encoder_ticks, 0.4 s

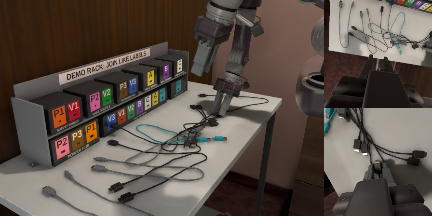R joints 0 54 17 105 -79 -24 10, 437 -102 20, 14 40 -91, 94 -34 0, 27. L joints 26 -15 29 123 17 30 -40, 344 293 295, 30 -1 -96, -1 -100 1, 30. Torso joints 841. Base. Camera 38 977 490, 48 -79 -38, -85 -52 1
2052,2664,2241,3241,1145,1777,2161,27,2347,1872,2374,3444,2236,2388,1592,30,841,0,0,2048

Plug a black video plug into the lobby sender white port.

2050,2665,2244,3238,1152,1778,2156,17,2346,1874,2373,3443,2235,2388,1594,30,841,0,0,2048
